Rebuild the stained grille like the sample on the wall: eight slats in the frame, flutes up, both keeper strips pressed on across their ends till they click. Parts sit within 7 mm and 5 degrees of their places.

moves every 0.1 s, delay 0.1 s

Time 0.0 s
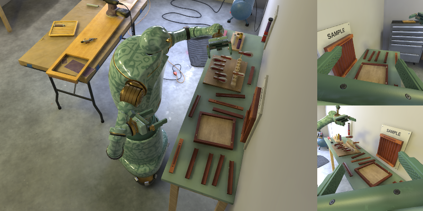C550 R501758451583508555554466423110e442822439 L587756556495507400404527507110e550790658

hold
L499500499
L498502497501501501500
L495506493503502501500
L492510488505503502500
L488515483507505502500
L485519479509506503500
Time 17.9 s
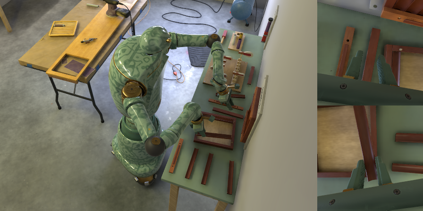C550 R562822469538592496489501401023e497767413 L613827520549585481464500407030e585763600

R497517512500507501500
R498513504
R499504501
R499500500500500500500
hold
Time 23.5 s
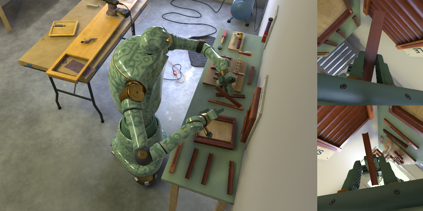C550 R582791484570530565447583519036e482790413 L600793509505526403553417481022e572795627

hold
R501495515501499500500
R502490531502498499500
R503486543502497499500
R504484547503497499500e533506514
R505487543503497499500
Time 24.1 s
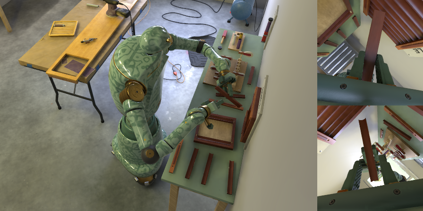C550 R583786501568526569447582520036e494793418 L600793509505526403553417481022e572795627

R506491535502498499500
R506496526501499499500
R506499518
R504500509
hold
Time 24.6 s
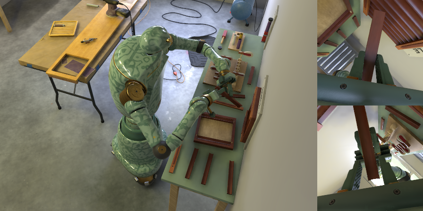C550 R587783513567524571448583521036e504796425 L600793509505526403553417481022e572795627

hold
R499499500500500500477
hold
hold
hold
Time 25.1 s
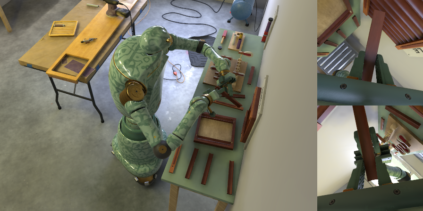C550 R586784513566525571447582521023e504796425 L600793509505526403553417481022e572795627

hold
L499500500
hold
hold
L499500500500500500515
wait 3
R496501493499499500500 L503499508
R490503479497499500500 L508499523
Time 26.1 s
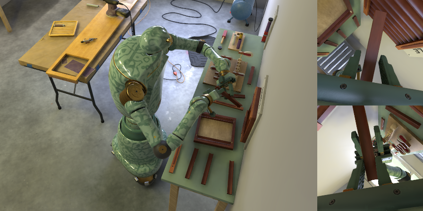C550 R586784513566525571447583521023e503796424 L600793509505526403553418481037e571795628

R487506475492497500500 L511502535503501498493
R487511483487494501500e488478484 L511505540508502495500
R489514490483493502500 L509509535512502493500
R490515492482493502500 L504512523514503492500
R490515491482494501500 L500513515516504491500
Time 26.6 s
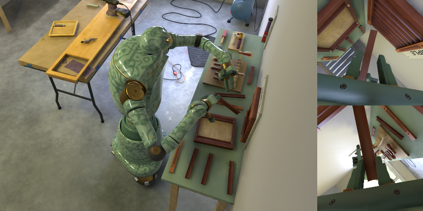C550 R581788504561538570446584501023e497788418 L605795526505535407547417471030e568790639

R490515490483493501500 L499512513517503490500
R490515490483493502500 L498512514517503490500
R490515491482493502500 L498512514516503491500
R490515491482493501500 L499512514516503491500
R490514491483494501500 L499512514516503490500
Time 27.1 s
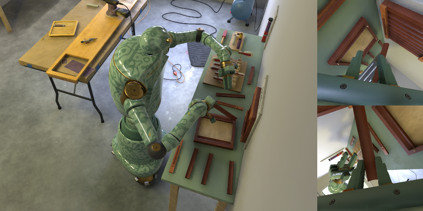C550 R576797499551561560447578466023e498780415 L604802534508561421531423444030e569782641

R490514490483494501500 L499511515516503490500
R490514490482493501500 L500511515516503491500
R491513490482493501500 L500511514516503491500
R491513490482494502500 L499511514516503491500
R490513490482494502500 L499510515516504490500
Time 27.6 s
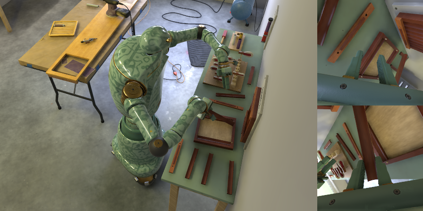C550 R570806493544579543453560436023e500773415 L604809542517580443514441421030e571775641

R490513489483493501500 L500510515516504490500
R491513489483493501500 L500510515516503491500
R491513489482493501500e509485504 L500509515516502491500
R491512490482494501500e510484505 L499509515516503490500
R490512489482494501500 L499509515516503490500
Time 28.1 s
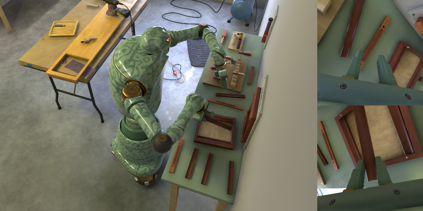C550 R565814487538590519462534414023e504766417 L604815551529590468500466406030e573771639

R490512489483493502500 L500509514516503491500
R491512489483493502500 L500510514516503491500
R493516491485495501500 L500514512513503492500
R495521495490497500500 L500521508508502495500
R497519498495498500500 L499520504504501498500
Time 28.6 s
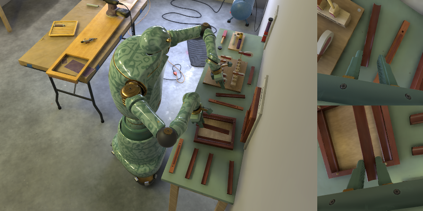C550 R561822481536593494473504404023e509760420 L604821558543590492491496400030e576767634

R499510499 L499510501
L499502500
hold
hold
R507505493
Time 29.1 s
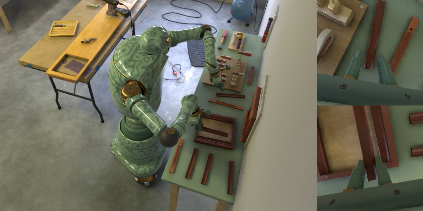C550 R560827480536593490475500403023e511762421 L604827559545589495490500400030e576769633

R514511488499500501500 L499501500
R513514490 L498510497501499503500
R507513495 L498519495501499506500
R503510497 L498521496501500506500
R501506497500499498500 L499520498500500504500
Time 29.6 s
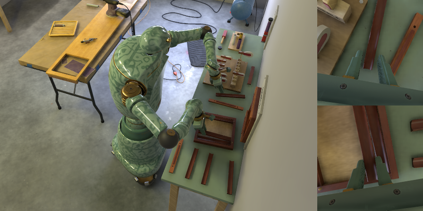C550 R566833477535593490475499403023e511765421 L604832558541591496491500400030e577772631

R500504498499499497500 L500517499e501506496
R499504500499500496500 L501513499
R499503500 L501507500500500500500
hold
L499499500
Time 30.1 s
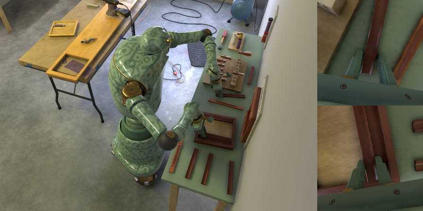C550 R566836476539591489475499403023e510768420 L604840557537593496491500400030e577775630

R500500501500500500510 L499499500500500500482
R500500501500500500505
hold
R499499500
R499497500
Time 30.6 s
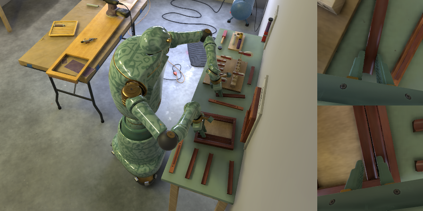C550 R566836476539591489475499403028e510768420 L604840557537593497491500400022e577775630

R500484499500501500500
R500471498500502500503e498480498
R500468495499507500500
R500473490499513499500
R501484487499516499500
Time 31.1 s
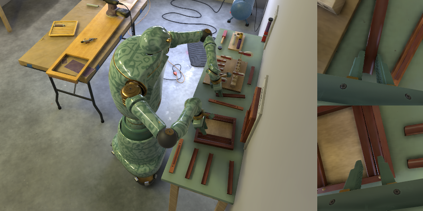C550 R566824474539591485468499405031e509760420 L604840557537593497491500400022e577775630

R502494486498518499500
R502499486498518499500
R501499486499518499500 L500497500
R500499486499518499500 L499485499
R500499486498517499500 L497473496
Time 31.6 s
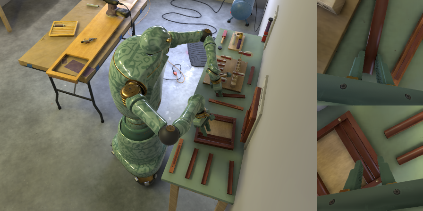C550 R567822467533590472441497420031e511758421 L604839557537593496491500400022e577775630

R500499486498517499500 L491468487500501501500
R501499486498518499500e505492504 L482470476501502502500
R501499486499518499500e506488506 L476480467501503501500
R500499486499517499500 L473490461500504501500
R500498487498517499500 L471495459500504502500
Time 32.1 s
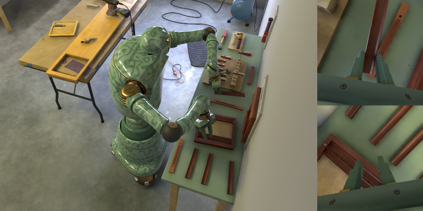C550 R568822459523589460417496444031e514755424 L597825547536593496488500401022e581767621

R500499487498518499500 L471496459500503502500
R500499487499518499500e504496504 L471496460500503502500
R499499487499517499500e504491505 L470495460500504502500
R499498487498517499500 L470495460500504502500
R500499488498517499500 L471496460500504502500
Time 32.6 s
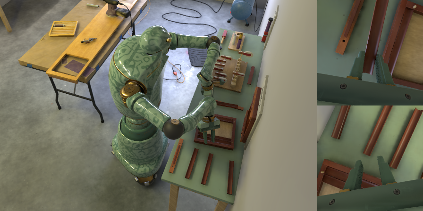C550 R568821451509587452403497476031e516753426 L582823524532595495482501402022e584767596

R500499488499518499500 L471497460500503502500e493491456
R499499487499518499500 L473499463499503502500e490491458
R499499487498517498500 L481507474e492503473
R500499489498517498500 L490515487499502501500
R500499489499517499500 L496512496
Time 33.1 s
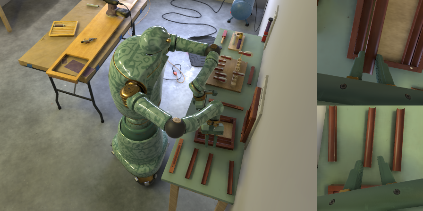C550 R568821444494586449400499510031e518753428 L568823504529596493476500403022e581765574

R500502489499516499500
R499511492499511499500
R499519496499506500500
R500514499
hold
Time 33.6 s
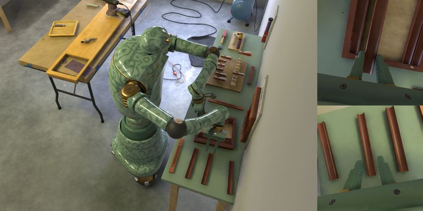C550 R568827439482585450406500534031e520758429 L567826503528596492475499403022e580767573

hold
hold
L511506502501500500500
R500502500501500500500 L520513504
R502510500503500499500 L517515503500499501500
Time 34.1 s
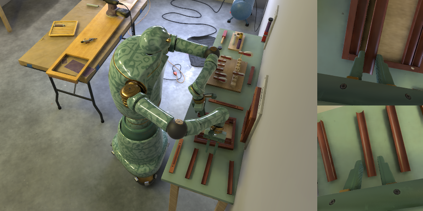C550 R568827439482585450406500534031e520758429 L569828503528596493475500403022e580768574

R504518500505500498500 L509514501500500501500
R503521499505500498500 L504510501500500499500
R501520498504500498500 L502506502500500498500
R500517498 L500505502499500497500
R499513498 L499505501499500496500e500498499
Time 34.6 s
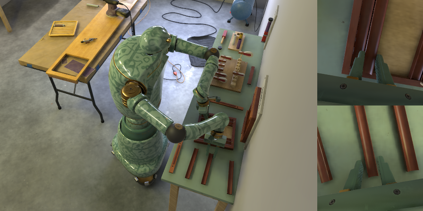C550 R570836439484589457406500534031e519765428 L574834504528596493475501403022e581772576

R499507500 Le500497498
hold
hold
R500499500500500500482 L499500500500500500510
L499500500500500500505
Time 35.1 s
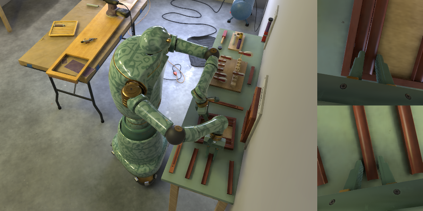C550 R570840439484589457406500534031e519768428 L574836505531595493475501403022e581771576

hold
hold
R499497501 L500497501
R499484501 L501484502
R499471502500498500500 L503470504500499499507
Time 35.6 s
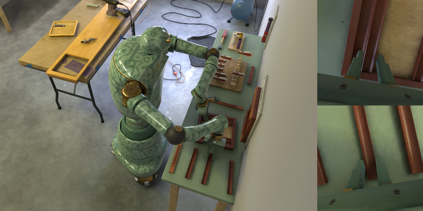C550 R570839439484589457406500534023e519766427 L574835505531595493475501403027e581770576

R499468507501493500500 L509462511500495499500
R498472513501488500500 L517460520500491498500
R498482516501484501500 L525464528500488498500
R498493516501483501500 L529470533499485497500
R498497516501482501500 L531474536500484497500
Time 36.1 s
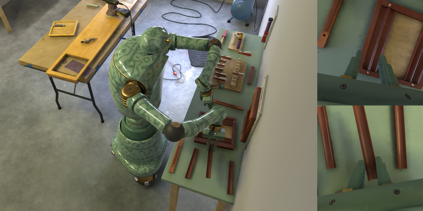C550 R569826443492589456401499517023e517758426 L582816513534594496487501401034e583758584

R498498517501482501500 L531475536500484497500
R497498517501483501500 L531475537500484496500
R497498517501483501500 L532476538500484496500
R498498517501483500500 L532478538500484497500
R498498518501483500500 L533481539500483497500
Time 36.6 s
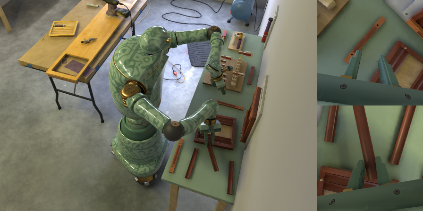C550 R568824452505590457401498483023e516756425 L599803534540591506518499402034e583749602

R498498518501482501500 L533485540500482496500
R498498518501482501500 L534489540500482496500
R497498518501483500500 L534493541500483496500
R497498517501483500500 L534497541500483496500
R497498518501482501500 L534501541500482496500
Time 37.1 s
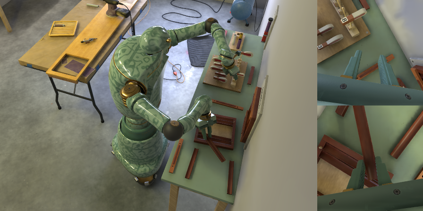C550 R567824462519591463413498451023e516755425 L617795556541589519549496413034e581746616

R497498518501482501500 L534505541500482495500
R497498518501483501500 L533509540500483496500e498504510
R497498518501483501500 L532512539500483496500e498503508
R497498519501482500500 L532514539500483496500
R497498518501482500500 L532517539500483496500
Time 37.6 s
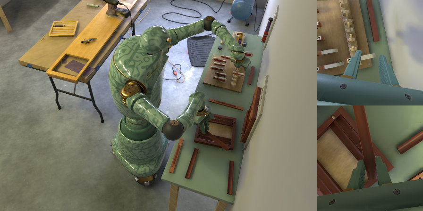C550 R565823473529592474437498422023e516755425 L637800581537586534577491437034e579749624

R497498518501483501500 L531517538500484496500
R496498518501483501500 L529516536500485496500e503509496
R496498519501483500500 L525513530500487496500e503505493
R497500517501484500500 L519509522500490497500
R497509512501488501500 L510505512
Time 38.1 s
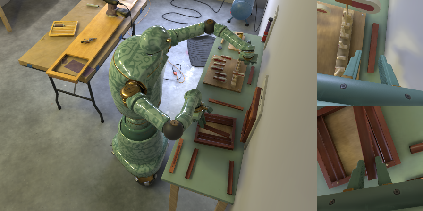C550 R563822482535593486463499407023e516754425 L652808599532584543591486460034e580753623

R498517507500493501500 L503502502500499499500
R499513503500497500500
L499499499
hold
hold
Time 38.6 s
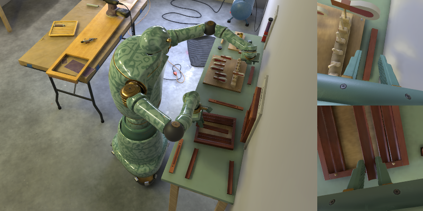C550 R562827486536593491475500403023e517758426 L654809602531584545592485464034e581754622

L504511505499500501500
L510523510497500501500
L514531514496500501500
L515534516496500502500
L512530514496500501500
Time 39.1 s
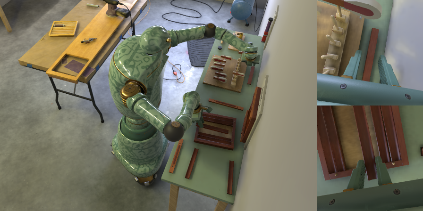C550 R562827486536593491475500403023e517758426 L659820607529587541593485465034e582763620

L509522510497500501500
L504511506
L501502502
hold
hold
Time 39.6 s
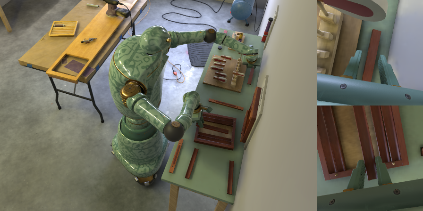C550 R562827486536593491475500403023e517758426 L663828611528588538593486466034e582767618

R506507493
R512513487500501499500 L500501499
R510515489501501500500 L500508491
R506514494 L501515484
R503511496500500499500 L501519486
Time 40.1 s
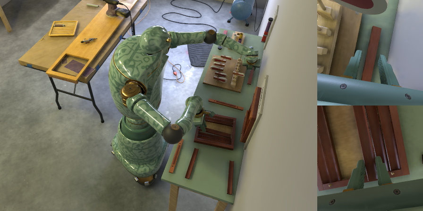C550 R566832482535593491474501403023e516761425 L663831608528588538593486466034e582768617

R501506497499500498500 L501520491
R499505499499500496500 L501517496
R498506500499500496500 L501514499
R499503500499500497500 L501507500
hold
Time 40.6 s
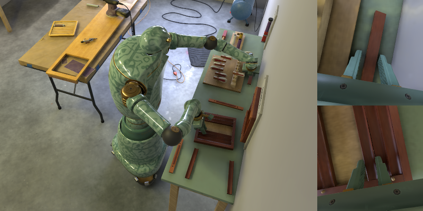C550 R567836481540591490474501403023e515764424 L664840605528588538593486466035e583774609

L500501500
R500500500500500501510 L500501500500500499478
R500500500500500500506
R500500500500500500500
hold
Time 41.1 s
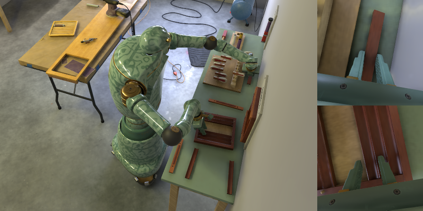C550 R567836481541591490474501403033e515765424 L664840605528588538593485466023e583774609

hold
hold
R500497501 L500498500
R500485501 L497485500499500500500
R500470500501501500507e496481497 L494468499498501500500
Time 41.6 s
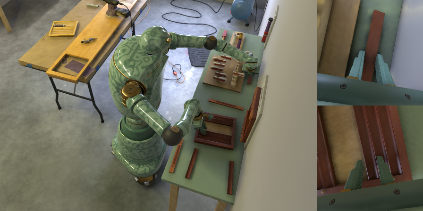C550 R567835481540591490474501403029e515764424 L664839605528588538593485466023e583774610

R499461501506504499500e490479493 L489458491493503500500
R500459501510506498500 L486457480489504500500
R502466501513508498500 L486464472485506500500
R503474500515509498500 L487470466483507500500
R503478500515509498500 L487473464482507500500
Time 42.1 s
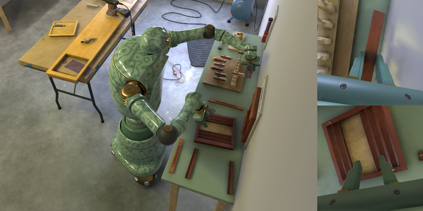C550 R568816482542591501465517408036e509756420 L658819595532593519590477462023e581763623

R503479500515509498500 L486474464482507500500
R504478501515509498500 L486473464482507500500
R504478501515509498500 L486473464482507499500
R503478501515509497500 L486473464481507499500
R503478501515509497500 L485474464481508500500
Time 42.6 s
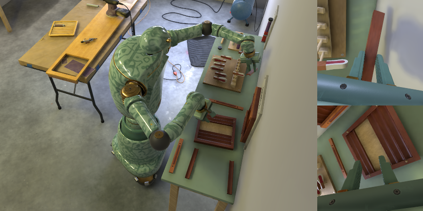C550 R570802482548586520450545426036e499760414 L650803573533592479583461461023e577761631

R503478500515509498500 L483475465482508500500
R504478500515509498500 L481476466482507499500
R503478501515509498500 L479478467482507500500
R503477501514509497500 L479479468482508500500
R504477500515509497500e490500496 L477480468481508499500e496509507
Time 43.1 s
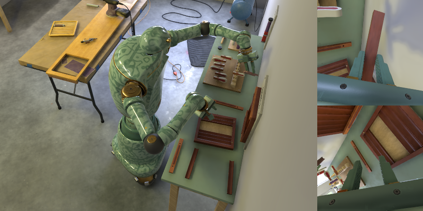C550 R572790482555576534441565452036e493762412 L640790554529579446577447465023e576765635

R504477500515509498500 L475481469481507499500
R503476499515509498500 L473482470482507500500
R503477499515509497500 L472484471482507500500
R504477499515509497500 L470486472482507499500
R504477500515509497500 L469487473482508499500
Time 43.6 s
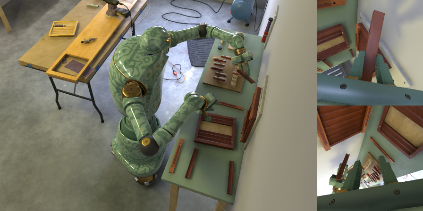C550 R575777482565562544437576484036e489763410 L625781537522555419572435475023e573772638

R504476500515509498500 L468487474482508499500
R505478502514508498500 L467488474481507499500
R508487510509506498500 L466489474481507500500
R510497517505503499500 L466489475482508500500
R507500514 L466488475482508499500
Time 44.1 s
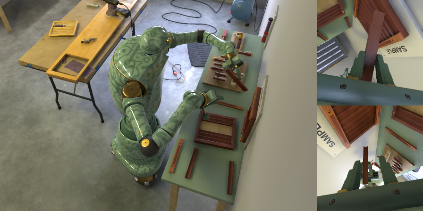C550 R578769485572552546439579508036e489764410 L609775524511527404569428488023e572781638

L467489475482507499500
L473495474483507499500
L483504475485506499500
L499514481490504500500
L511518488
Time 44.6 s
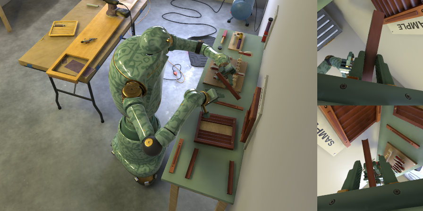C550 R579769487572551547439579509036e493765411 L596774510499497400566425502023e570798629

L509512494499500500500
hold
L500500501
hold
R501500502
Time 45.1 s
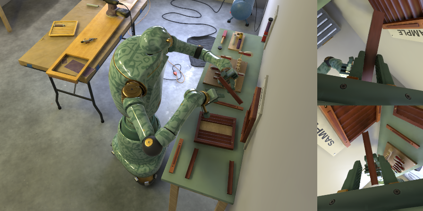C550 R579769487572551547439579509036e493765411 L600778508498494400566425503023e569804623

R503499515501499500500
R506497529502498499500
R509496541503497499500e532497515
R510496546503497500500e536496519
R510498542503497500500e533499520
